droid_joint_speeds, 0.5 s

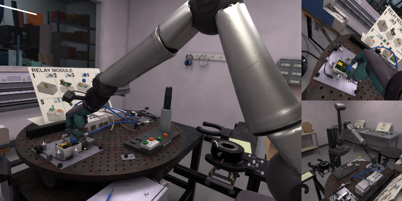R joints 12 34 0 89 8 18 -5, 665 -107 958, 5 5 -100, 97 -23 4, 7, tips 16 31 124, 15 61 125, 7 45 63, -11 42 56, -22 42 51. Torso joints 646. Base. Camera 224 356 1237, 34 -92 -21, -93 -36 9

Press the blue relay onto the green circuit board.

[0.00, 0.04, 0.01, 0.01, 0.00, -0.04, 0.00, 1.00, 0.000, 0.000, 0.000, 0.000, 0.000, 0.000, 0.000, 0.000, 0.000, 0.000, 0.000, 0.000, 0.000, 0.000, 0.000, 0.000, 0.000, 0.000, 0.000]
